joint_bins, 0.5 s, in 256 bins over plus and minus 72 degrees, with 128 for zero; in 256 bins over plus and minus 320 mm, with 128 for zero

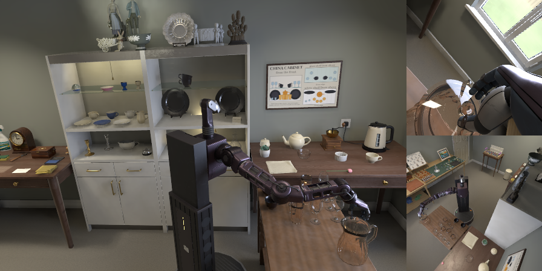R joints -7 70 30 60 61 -60 -3, 356 -699 925, 0 -5 -100, 80 -60 3, 37, tips 13 14 105, 18 63 106, 4 64 105, -10 60 102, -23 64 92. Torso joints 660. Base. Camera -885 -1112 1790, 59 73 -35, 76 -65 -6

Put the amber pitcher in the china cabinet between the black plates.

129 142 139 131 131 109 130 122 128 128 128 128 128 128 128 128 128 128 130 128 128 128 128 128 128 128 128
